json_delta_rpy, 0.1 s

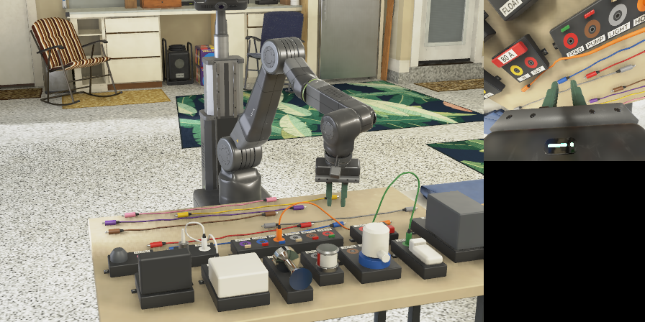R 601 117 96, -23 9 -97, -38 -92 0, 24. Base. Camera 2094 -544 710, -92 25 -30, 27 96 -1

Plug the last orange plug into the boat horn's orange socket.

{"arm": {"position": {"x": -1.7, "y": 16.4, "z": -2.8}, "rotation": {"roll": 2.1, "pitch": 3.3, "yaw": -6.1}}}
